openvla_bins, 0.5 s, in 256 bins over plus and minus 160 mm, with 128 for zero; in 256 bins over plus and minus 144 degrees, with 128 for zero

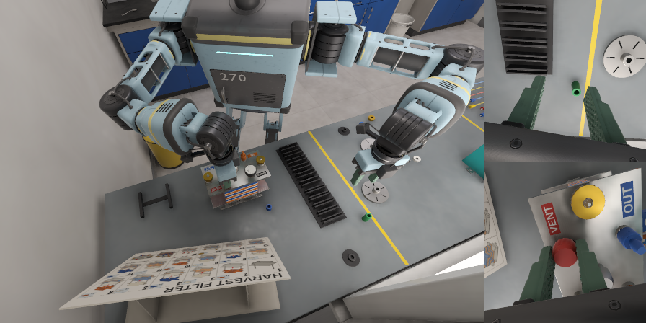R -50 55 656, 3 57 82, -31 -77 55, 25. L 352 52 638, 4 58 81, 98 -16 7, 44. Base. Camera 726, -4 -57 -82

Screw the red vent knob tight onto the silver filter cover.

128 127 128 128 141 146 0 128 128 128 128 128 128 103 128 128 128
